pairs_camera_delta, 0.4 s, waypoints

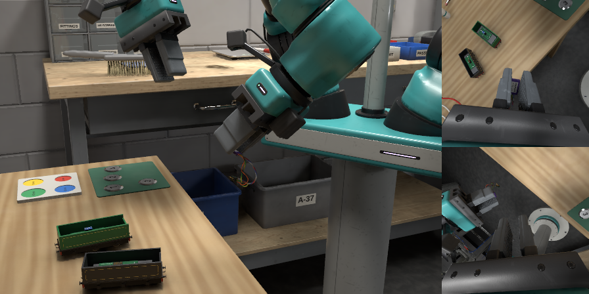R -77 -112 704, 34 94 -6, -79 32 52, 14. L 16 -10 659, -69 64 33, 52 12 85, 14. Camera 329, 0 -95 -30

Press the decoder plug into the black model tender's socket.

R: position x=+7 y=+17 z=-46 rotation rx=-7.6 ry=+0.1 rz=-3.9 | L: position x=-5 y=-12 z=-10 rotation rx=+21.4 ry=-23.7 rz=-2.8 grip=-4
